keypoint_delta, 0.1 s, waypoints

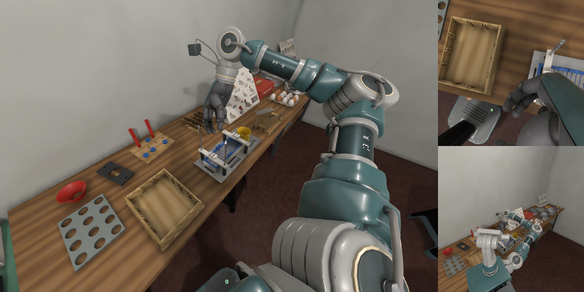R -12 280 356, 10 65 -75, -51 68 52, 37, tips 15 21 124, 24 72 125, 6 73 125, -10 40 66, -21 39 59. Base. Head -35 45. Camera 626, 0 71 70, 100 0 0

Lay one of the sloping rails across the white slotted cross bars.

R501501502502497497497503501t500500500i500499500r500500499l500500500 B504468511 E503500
